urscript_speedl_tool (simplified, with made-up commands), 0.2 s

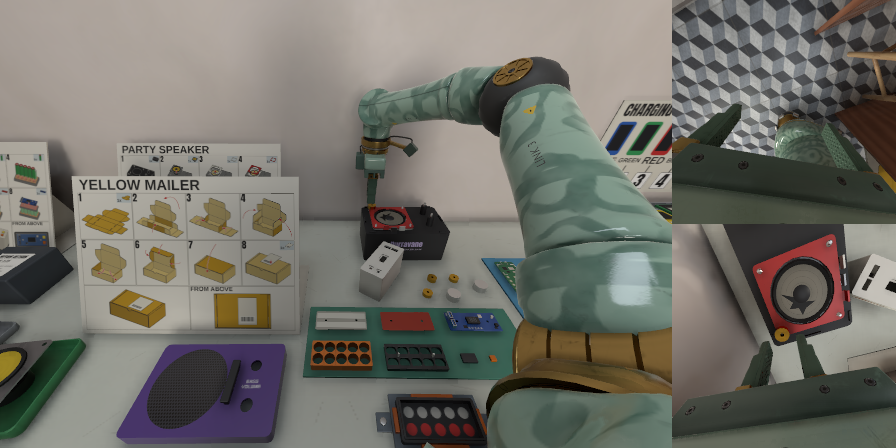R 94 309 597, 0 100 0, -9 0 -100, 34. L -415 628 -128, 0 100 0, 59 0 81, 110. Base. Head -44 34. Camera 1268, 0 56 83, 100 0 0

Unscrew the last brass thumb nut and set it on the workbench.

right: speedl(in_tool([0.021, -0.009, 0.066, 0.02, -0.04, 0.60]), a=5)
right: rq_move(177)
left: speedl(in_tool([0.000, 0.000, 0.000, 0.00, 0.00, 0.00]), a=5)
left: rq_move(0)
set_base([0.000, 0.000, 0.00])
set_head([0.00, 0.00])
